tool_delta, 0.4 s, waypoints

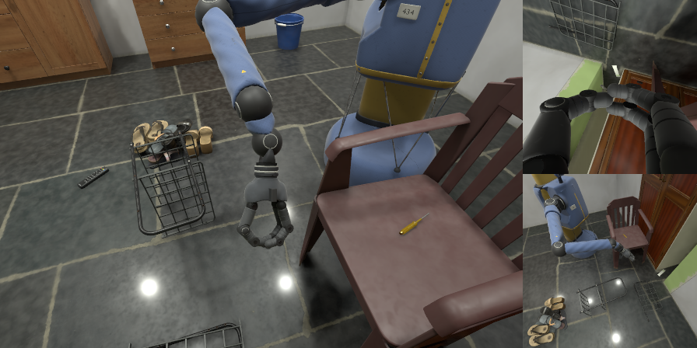R -7 629 369, -4 75 -66, 92 29 28, 0, tips 0 -7 158, 15 6 159, -15 5 159. Camera 1090, -2 71 71, 100 2 0

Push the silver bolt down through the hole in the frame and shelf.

R565431483524493543500t500504498i500496498m500497498
